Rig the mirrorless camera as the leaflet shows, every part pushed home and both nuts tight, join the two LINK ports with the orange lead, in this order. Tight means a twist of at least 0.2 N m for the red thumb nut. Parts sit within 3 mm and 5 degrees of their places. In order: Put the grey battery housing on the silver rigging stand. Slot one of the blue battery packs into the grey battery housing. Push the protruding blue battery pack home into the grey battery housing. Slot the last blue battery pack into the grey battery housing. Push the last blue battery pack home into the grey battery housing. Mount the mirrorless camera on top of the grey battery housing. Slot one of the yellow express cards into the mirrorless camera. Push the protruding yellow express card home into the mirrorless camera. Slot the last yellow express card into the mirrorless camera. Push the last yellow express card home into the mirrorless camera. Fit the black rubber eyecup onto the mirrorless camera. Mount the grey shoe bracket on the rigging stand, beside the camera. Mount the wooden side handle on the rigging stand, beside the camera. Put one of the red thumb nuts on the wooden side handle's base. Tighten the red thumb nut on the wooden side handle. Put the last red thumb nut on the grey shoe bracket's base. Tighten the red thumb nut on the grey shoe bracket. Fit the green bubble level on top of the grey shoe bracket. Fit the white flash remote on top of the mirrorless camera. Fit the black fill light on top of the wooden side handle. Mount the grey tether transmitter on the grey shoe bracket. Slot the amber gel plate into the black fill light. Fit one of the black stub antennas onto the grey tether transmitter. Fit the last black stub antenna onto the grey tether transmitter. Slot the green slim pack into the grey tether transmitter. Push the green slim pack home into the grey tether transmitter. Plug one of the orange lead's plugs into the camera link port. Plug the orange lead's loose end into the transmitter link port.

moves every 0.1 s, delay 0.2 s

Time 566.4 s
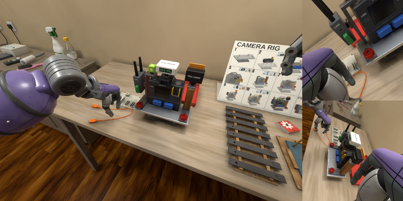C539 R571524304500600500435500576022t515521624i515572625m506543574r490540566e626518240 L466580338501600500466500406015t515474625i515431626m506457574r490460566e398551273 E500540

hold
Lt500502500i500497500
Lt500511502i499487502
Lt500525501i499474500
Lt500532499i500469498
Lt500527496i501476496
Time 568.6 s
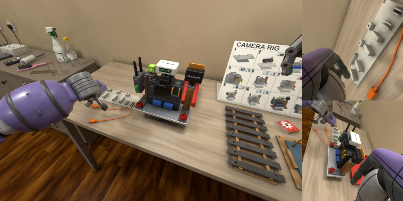C539 R571524304500600500435500576022t515521624i515572625m506543574r490540566e627518240 L432591367441577522472506404025t516481607i516426608m506457574r490460566e403553278 E500540

L500509500i500503500
L501504499t500501500
Lt500497500
Lt500499499i500502499
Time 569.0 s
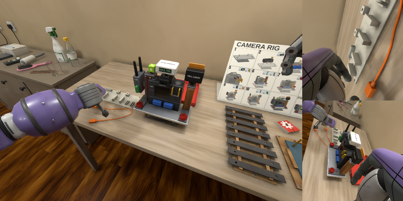C539 R571524304500600500435499576022t515521624i515572625m506543574r490540566e627518240 L430596370437573524472507404018t517477607i517432608m506457574r490460566e404555278 E500540

Lt500498499i500503499m500500497r500500497
Lt500500499i500501500m500499500r500500501
L499500500t500498500i500501500m500500499r500500499
Li500498501m500500502r500500502
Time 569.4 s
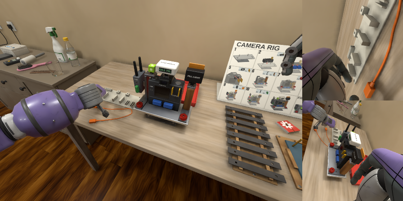C539 R571524304500600500435500576022t515521624i515572625m506543574r490540566e627518240 L430597370437574524472507404015t517475606i518434607m506457572r490460564e404555278 E500540

L499500500
hold
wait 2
L500504500500498501500
L500509501500496501500
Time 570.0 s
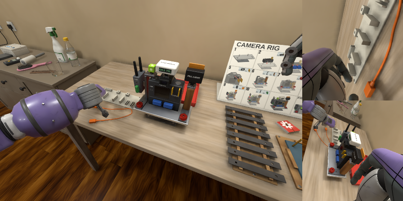C539 R571524304500600500435500576022t515521624i515572625m506543574r490540566e627518240 L429597370437574524472507404014t517473606i518433608m506457574r490460566e404555278 E500540

L500513501
L500513500500498500500
L500512500
L500512500500499500500
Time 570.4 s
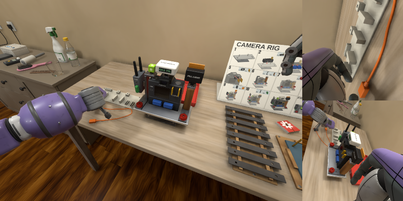C539 R571524304500600500435500576022t515521624i515572625m506543574r490540566e627518240 L429601370435573522476507403014t517473606i518433608m506457574r490460566e406557278 E500540

L500510500
L500506500
L500503500
L500501500
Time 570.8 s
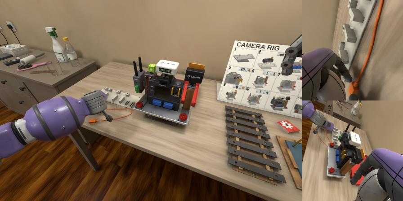C539 R571524304500600500435500576022t515521624i515572625m506543574r490540566e627518240 L429605370435573521476507403014t517473606i518433608m506457574r490460566e407559278 E500540

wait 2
Lt501495500i500505500
hold
Li500505500
Li501505500
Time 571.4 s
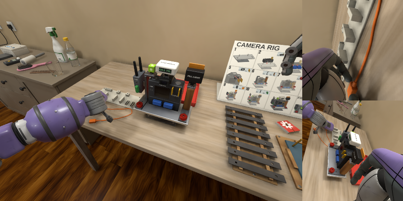C539 R571524304500600500435500576022t515521624i515572625m506543574r490540566e627518240 L429605370435573521476507403011t517471606i517435608m506457574r490460566e407559278 E500540

Li501505500
Li500503500
Lt500499499i500503498m500500499r500500499
Lt501494497i501506496m500500497r500500497
